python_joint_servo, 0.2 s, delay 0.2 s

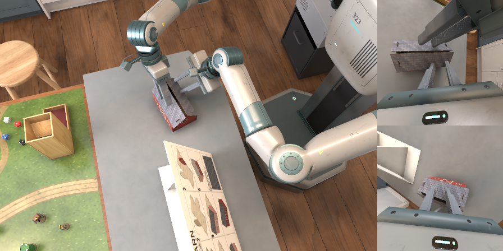R joints 69 35 -54 83 -92 95 37, 685 -189 950, -3 40 -92, 8 -91 -40, 33. L joints 77 0 -83 96 -130 77 105, 611 -222 937, 42 -37 -83, 7 -90 43, 34. Torso joints 689. Base. Camera 819 293 1937, -15 -34 -93, -90 43 -1
right.servo_j([1.201, 0.618, -0.951, 1.443, -1.601, 1.659, 0.650])
right.gripper.move(0.033)
left.servo_j([1.349, 0.005, -1.451, 1.676, -2.264, 1.350, 1.831])
left.gripper.move(0.034)
torso.move(0.689)
base.move(0.000, 0.000, 0.000)

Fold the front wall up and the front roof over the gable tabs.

right.servo_j([1.195, 0.618, -0.953, 1.441, -1.601, 1.656, 0.648])
right.gripper.move(0.034)
left.servo_j([1.369, 0.008, -1.431, 1.628, -2.236, 1.330, 1.783])
